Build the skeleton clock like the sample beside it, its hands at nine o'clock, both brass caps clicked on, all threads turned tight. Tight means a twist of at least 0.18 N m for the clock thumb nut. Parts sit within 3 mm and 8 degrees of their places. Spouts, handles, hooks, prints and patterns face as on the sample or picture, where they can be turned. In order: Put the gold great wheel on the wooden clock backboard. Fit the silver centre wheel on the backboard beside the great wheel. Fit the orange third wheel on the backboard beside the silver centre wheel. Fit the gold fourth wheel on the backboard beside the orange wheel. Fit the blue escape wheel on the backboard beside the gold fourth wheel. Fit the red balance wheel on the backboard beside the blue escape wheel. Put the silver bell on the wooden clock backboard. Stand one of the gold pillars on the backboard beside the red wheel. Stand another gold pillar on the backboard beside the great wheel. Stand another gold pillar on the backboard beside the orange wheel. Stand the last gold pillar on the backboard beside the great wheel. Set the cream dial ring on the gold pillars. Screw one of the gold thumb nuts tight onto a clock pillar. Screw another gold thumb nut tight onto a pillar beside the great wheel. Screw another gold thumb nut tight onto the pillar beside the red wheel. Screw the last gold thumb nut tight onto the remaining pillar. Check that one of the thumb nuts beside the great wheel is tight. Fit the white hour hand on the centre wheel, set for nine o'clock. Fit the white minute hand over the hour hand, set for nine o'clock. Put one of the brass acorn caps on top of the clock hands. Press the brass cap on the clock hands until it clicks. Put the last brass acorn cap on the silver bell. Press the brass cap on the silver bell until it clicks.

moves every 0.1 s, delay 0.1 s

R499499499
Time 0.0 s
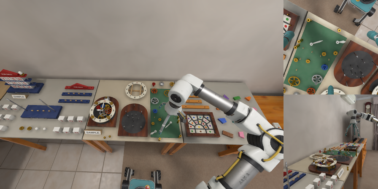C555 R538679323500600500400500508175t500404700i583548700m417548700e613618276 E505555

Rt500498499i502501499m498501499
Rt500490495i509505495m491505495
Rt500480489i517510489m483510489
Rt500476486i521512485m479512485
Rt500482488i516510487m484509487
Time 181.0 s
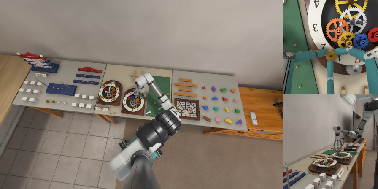C567 R495789366500600500427500568019t500485699i515508700m486507699e559741307 E461567

R499498498501497500500t500508497i490493496m508496497
R499498498500493500500t500501500i499499500m501500500
R499498498500485500500t500499500i501500500m499501500
R499498499500476500500t500498500i502500500m499501500
R499498499500459500500t500498500i502500500m499501500
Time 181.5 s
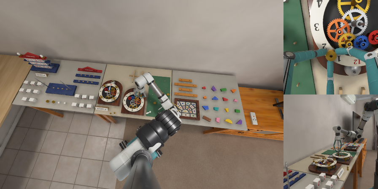C567 R495788366500600500419500559023t500483700i516509700m483507699e561739309 E461567

R500498499500444500500t500498500i502501500m499502500
R500498500500434500500t500495500i503502500m497503500e540455544
R500499499500432500500t500495500i503502500e538450546
R501499499500431500500
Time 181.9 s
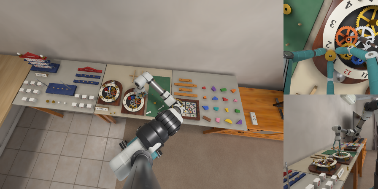C567 R495788366500600500400500505028t500480700i518510700m482510699e569732318 E461567

R501500498499431500500t500499500
R501498498499431500500t500501500i500501500
R500498499499431500500
R500499499499431500500
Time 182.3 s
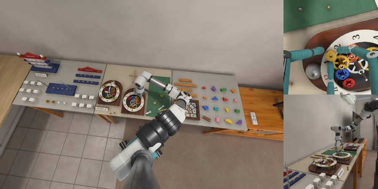C567 R495788366501600501431501428033t500476700i520511700m480511699e577717330 E461567

R500499499500430500500
R500498498500430501500e507480512
R500498498500430500500
R500499498499431500500
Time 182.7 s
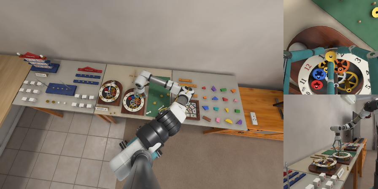C567 R495788365500600500521500402033t500477700i520511700m480511699e579708337 E461567

R500499499500431500500
R500499499500430500500
R500498499500430500500
R499498499500430500500
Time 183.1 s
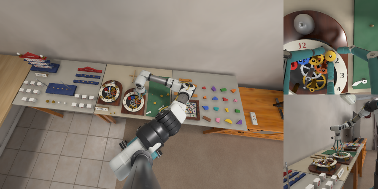C567 R495788365500600500583500444033t500477700i520511700m480511699e580703340 E461567

R500499499499430500500
R500499498499430500500
R500499499500430500500
R499498498500431500500
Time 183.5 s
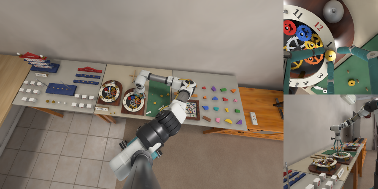C567 R496788366500600500593500537033t500477700i520511700m480511699e580698344 E461567

R499498498500431500500
R500498499500430500500
R500499499500430500500e502493503
R500499499500430500500
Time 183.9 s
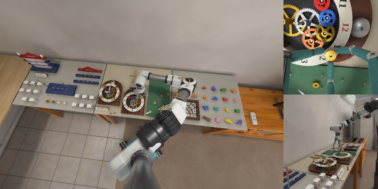C567 R495788365500600500542499591033t500477700i520511700m480511699e579695345 E461567

R500499498500434500500
R500498499500454500500
hold
hold
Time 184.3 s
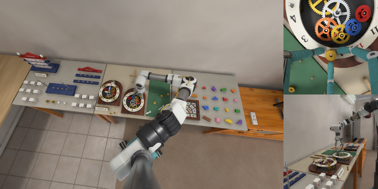C567 R495788365500600500465500594033t500477700i520511700m480511699e580693347 E461567

hold
hold
R499499498500501500500t500505500i495497500m504498501
R499499498500503500500
R500499498500504500500t500505500i495497500m504498500
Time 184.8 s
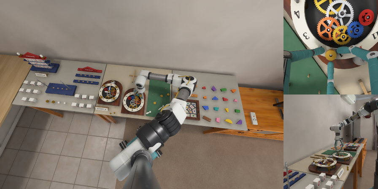C567 R495788366500600500460500592031t500478700i519511700m481511699e579693347 E461567

R500499499500506500500t500505500i495497500m505497500
R500499499500509500500t500505500i499499500m505497500
R500499499500516500500t500501500i497499499m501499500
R499499499500534500500t500506498i490495497m507496497
